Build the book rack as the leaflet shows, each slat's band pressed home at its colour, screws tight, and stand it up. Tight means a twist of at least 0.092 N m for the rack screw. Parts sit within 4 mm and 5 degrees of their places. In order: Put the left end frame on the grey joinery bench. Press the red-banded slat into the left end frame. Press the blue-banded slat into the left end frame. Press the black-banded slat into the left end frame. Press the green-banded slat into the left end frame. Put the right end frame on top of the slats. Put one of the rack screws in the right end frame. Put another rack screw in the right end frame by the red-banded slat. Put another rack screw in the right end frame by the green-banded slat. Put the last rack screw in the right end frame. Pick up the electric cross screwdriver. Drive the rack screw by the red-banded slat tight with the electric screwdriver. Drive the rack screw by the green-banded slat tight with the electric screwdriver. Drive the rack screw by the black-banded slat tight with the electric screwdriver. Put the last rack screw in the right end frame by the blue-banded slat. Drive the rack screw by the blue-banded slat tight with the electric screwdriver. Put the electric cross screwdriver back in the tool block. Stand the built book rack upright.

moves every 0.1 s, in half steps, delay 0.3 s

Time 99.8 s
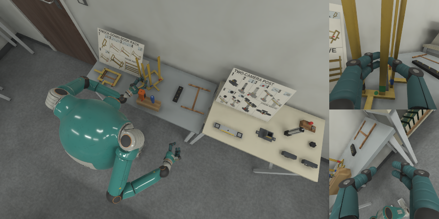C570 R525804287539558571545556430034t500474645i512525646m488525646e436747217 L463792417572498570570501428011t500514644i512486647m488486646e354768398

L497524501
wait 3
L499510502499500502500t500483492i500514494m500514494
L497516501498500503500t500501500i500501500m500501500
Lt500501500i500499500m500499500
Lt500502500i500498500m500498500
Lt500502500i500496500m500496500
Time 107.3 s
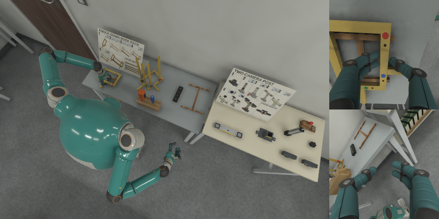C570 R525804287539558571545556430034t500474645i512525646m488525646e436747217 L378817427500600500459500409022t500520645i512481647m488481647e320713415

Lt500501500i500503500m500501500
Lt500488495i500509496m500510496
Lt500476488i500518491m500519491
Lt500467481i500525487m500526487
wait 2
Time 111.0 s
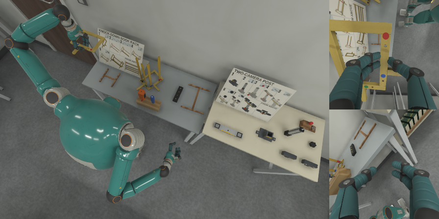C570 R525804287539558571545556430034t500474645i512525646m488525646e436747217 L378706427500600500459500409011t500515644i512487646m488486646e313671400

B502485495
B502482494
B502480493
Lt500470483m500526486 B503478492
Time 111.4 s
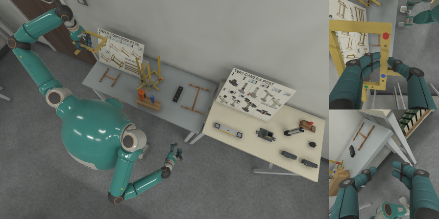C570 R528804285540558571544556430034t500474645i512525646m488525646e439747216 L382706426500600500459500409011t500515644i512487646m488486646e317672399

B503475491
B503472490
B503470490
B503469489
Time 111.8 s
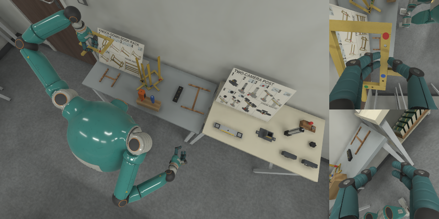C570 R536804279541558570543556429034t500474645i512525646m488525646e445747212 L393706424500600500457500410011t500515644i512487646m488486646e327672399

B504467489
B504466488
B504465488
B504463487
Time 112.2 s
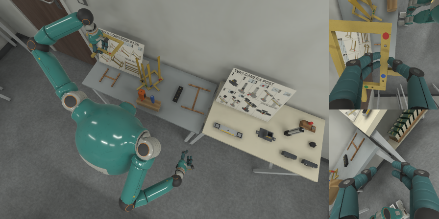C570 R548804271544558569540556427034t500474645i512525646m488525646e455747207 L410706420500600500454500411011t500515644i512487646m488487646e343672397

B504462487
B504461487
B504461486
B504461486
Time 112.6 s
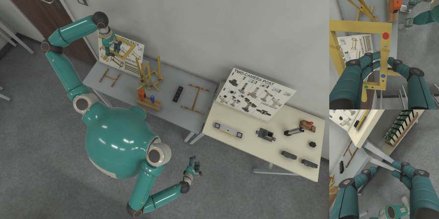C570 R561804261546558567538556426034t500474645i512525646m488525646e466747200 L429706415500600500451500413011t500515644i512487646m488487646e361672394

B504462487
B504462487
B504463487
B504463487
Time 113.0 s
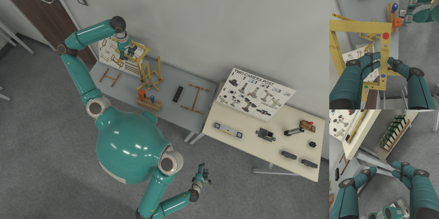C570 R576804249549558565535556424034t500474645i512525646m488525646e478747192 L450706408500600500447500415011t500515644i512487646m488487646e382672391

B504465488
B504465488
B504467488
B503469489
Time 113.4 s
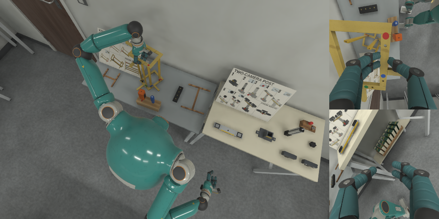C570 R589804237552558563531556423034t500474645i512525646m488525646e489747184 L470706401500600500444500417011t500515644i512487646m488487646e401671386

B503471490
B503473491
B503475491
B502477492
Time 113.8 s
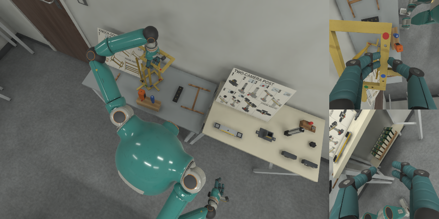C570 R601804225554558561529556422034t500474645i512525646m488525646e499747177 L488706394500600500441500420011t500515644i512487646m488487646e418671382

B502480493
B502483494
B502485495
B502488496
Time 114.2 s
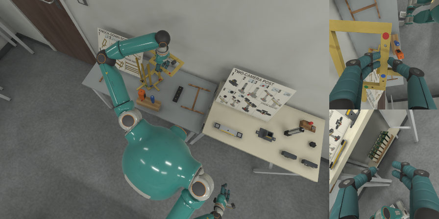C570 R609804217555558560527556421034t500474645i512525646m488525646e506747170 L501706388500600500438500421011t500515644i512487646m488487646e431671378

B501491497
B500494498
hold
hold
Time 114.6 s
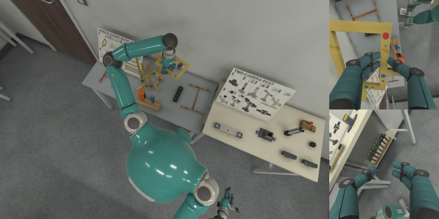C570 R614804211556558559525556421034t500474645i512525646m488525646e511747167 L509706385500600500437500422011t500515644i512487646m488487646e438671375

hold
hold
hold
L495502507500492500500
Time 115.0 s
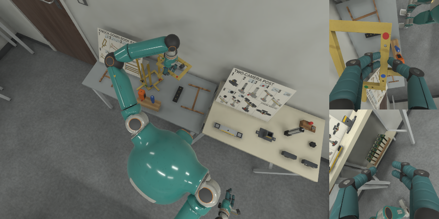C570 R615804210557558559525556421034t500474645i512525646m488525646e511747166 L510706383500600500437500422011t500515644i512487646m488487646e440671375

L489508516500482500500
L484512523500474500500
L482512526500468500500
L480514530500466500500
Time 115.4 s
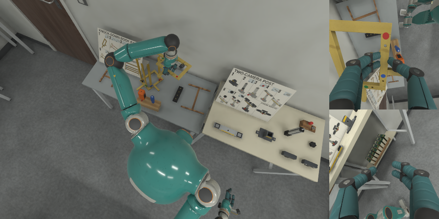C570 R615804210557558559525556421034t500474645i512525646m488525646e511747166 L510706384500600500439500421011t500515644i512487646m488487646e440672375

L478514531502464501500
L480514532502464501500
L480514532501464498500
L478516531501462498500
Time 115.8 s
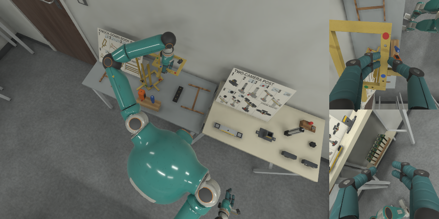C570 R615804210557558559525556421034t500474645i512525646m488525646e511747166 L506709390500600499458500409011t500515644i512487646m488487646e436674374

L478516531500462500500
L478516531500464500500
L480514532502464501500
L480514532502464501500
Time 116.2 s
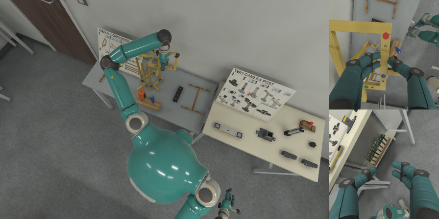C570 R615804210557558559525556421034t500474645i512525646m488525646e511747166 L501712397501600500486500401011t500515644i512487646m488487646e433676373

L478516531500464500500
L478514531500464500500
L480514530502464501500
L480516530502464501500
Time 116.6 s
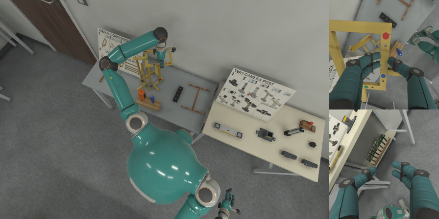C570 R615804210557558559525556421034t500474645i512525646m488525646e511747166 L496716404500600500514500401011t500515644i512487646m488487646e431677373

L482514529500464500500e495500497
L485512526500464500500e495500497
L486512520503466499500e498498499
L485518521502474501500e496504499
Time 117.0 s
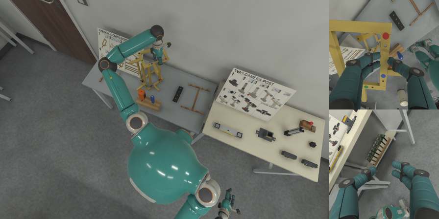C570 R615804210557558559525556421034t500474645i512525646m488525646e511747166 L491719411500600500541500409011t500515644i512487646m488487646e430679373

L485522521500482500500
L490532515
L494536508t500471484m500527486
L499522502
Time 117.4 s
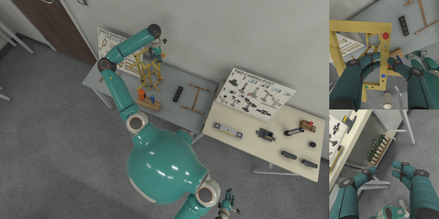C570 R615804210557558559525556421034t500474645i512525646m488525646e511747166 L488722416500600501562501422011t500515644i512487646m488487646e429679373

L500506500
hold
hold
hold
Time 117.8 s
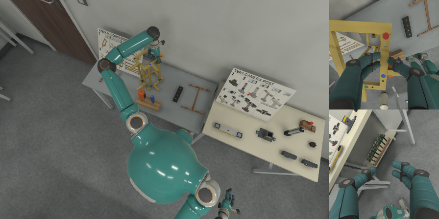C570 R615804210557558559525556421034t500474645i512525646m488525646e511747166 L486729419500600500565500424011t500515644i512487646m488487646e428681373

L498504513502498501500
L497508529504498505500
L498510535503500507500
L497510532504500505500
L498514520
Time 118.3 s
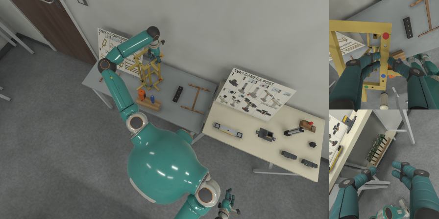C570 R615804210557558559525556421034t500474645i512525646m488525646e511747166 L486729421499600501566502425011t500515644i512487646m488487646e428681373

L499514509503500502500
L498508503
hold
hold
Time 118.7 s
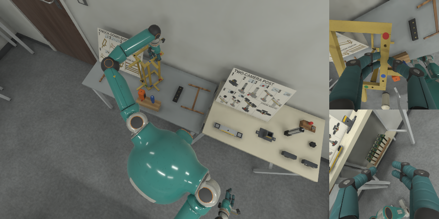C570 R615804210557558559525556421034t500474645i512525646m488525646e511747166 L485732426496600503566505425011t500515644i512487646m488487646e432681375

hold
L500502500
L500506500
L500510500
L502510501
L502510501
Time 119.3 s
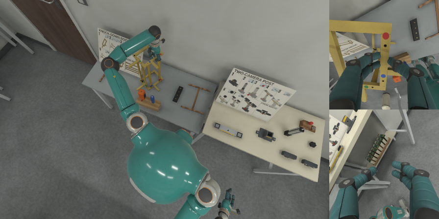C570 R615804210557558559525556421034t500474645i512525646m488525646e511747166 L485733427496600504566506425011t500515644i512487646m488487646e432682375

L500510500
L500506500
L500500500
hold
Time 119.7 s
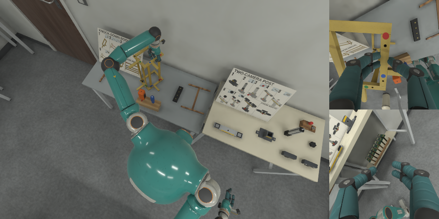C570 R615804210557558559525556421034t500474645i512525646m488525646e511747166 L485735427495600504566506425011t500515644i512487646m488487646e432682376

hold
hold
hold
hold
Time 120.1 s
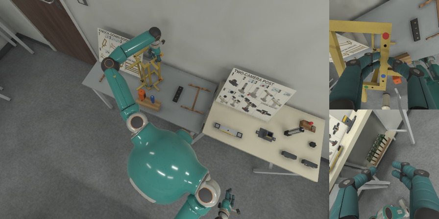C570 R615804210557558559525556421034t500474645i512525646m488525646e511747166 L485735427495600504566506425012t500516645i512486646m488486647e432682376

Lt500480491i500517493m500518492
Lt500495499i500504499m500505499
Lt500501500i500499500m500499500
Lt500502500i500498500m500498500
Lt500503499i500497499m500497499
Lt500505500i500494500m500494500
Lt500508500i500492500m500492500
Lt500505501
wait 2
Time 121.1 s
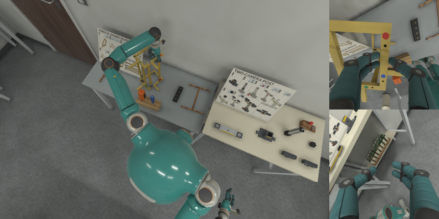C570 R615804210557558559525556421034t500474645i512525646m488525646e511747166 L485735427495600504566506425020t500519644i512482646m488482646e432682376

hold
hold
L500484500
L500466500
L500456500t500501500
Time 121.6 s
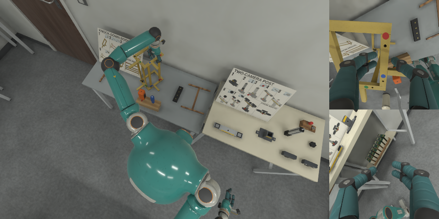C570 R615804210557558559525556421034t500474645i512525646m488525646e511747166 L485735427495600504566506425031t500525645i512476646m488476647e432682376

L500456500
L500460500
L500472500
L500484500
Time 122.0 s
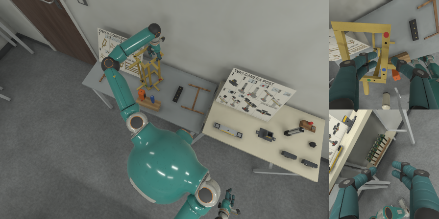C570 R615804210557558559525556421034t500474645i512525646m488525646e511747166 L485728427496600504566506425032t500525645i512476646m488476647e432681375

hold
hold
hold
Lt500502501i500498501m500498501
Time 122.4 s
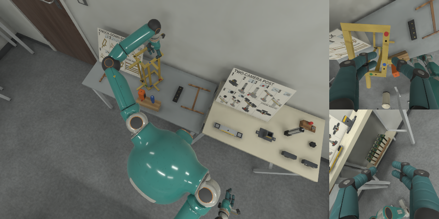C570 R615804210557558559525556421034t500474645i512525646m488525646e511747166 L485723427496600504566506425032t500525645i512476646m488476647e434680375

Lt500514504i500486503m500486503
Lt500529505i500469504m500469504
Lt500542500i500458500m500458500
Lt500537495m500468497
Lt500523495i500479496m500479496
Li500490497m500490497
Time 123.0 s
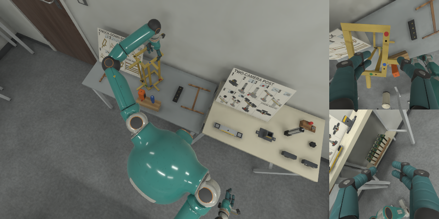C570 R615804210557558559525556421034t500474645i512525646m488525646e511747166 L485723427495600504566506425074t500546650i512455651m488455651e434680375

hold
Lt500499500
Lt500491500i500508500m500508500
Lt500487500i500512500m500512500
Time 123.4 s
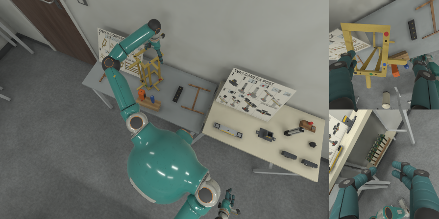C570 R615804210557558559525556421034t500474645i512525646m488525646e511747166 L485723427495600504566506425126t500576646i512427647m488427647e434680375

Lt500489500i500511500m500511500
Lt500492499i500510499m500510499
Lt500493500i500511500m500511500
Lt500494500i500511500m500511500
Lt500494500i500512500m500512500
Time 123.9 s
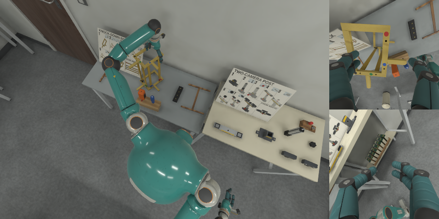C570 R615804210557558559525556421034t500474645i512525646m488525646e511747166 L485723427495600504566506425109t500564646i512438647m488438647e434680375

Lt500493500i500511496m500511496
Lt500492499i500512491m500511491
Lt500492500i500513485m500513485
Lt500491497i500511488m500512488
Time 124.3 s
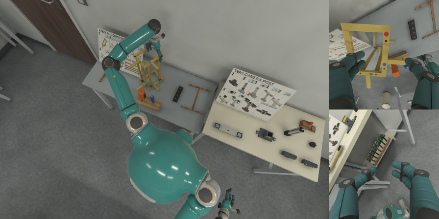C570 R615804210557558559525556421034t500474645i512525646m488525646e511747166 L485723427495600504566506425088t500556646i512451647m488451647e434680375

Lt500491493i500510493m500511493
Lt500491490i500510498m500510498
Lt500488487i500511499m500512499
Lt500489490i500513499m500512499
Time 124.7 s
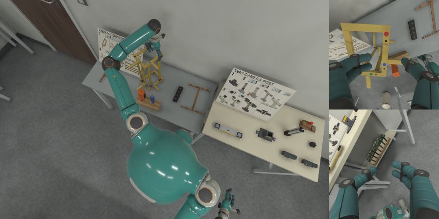C570 R615804210557558559525556421034t500474645i512525646m488525646e511747166 L485723427495600504566506425061t500546645i512468633m488468633e434680375

Lt500492495i500505500m500506500
Lt500494498i500505500m500505500
Lt500495500i500503500
Lt500491500
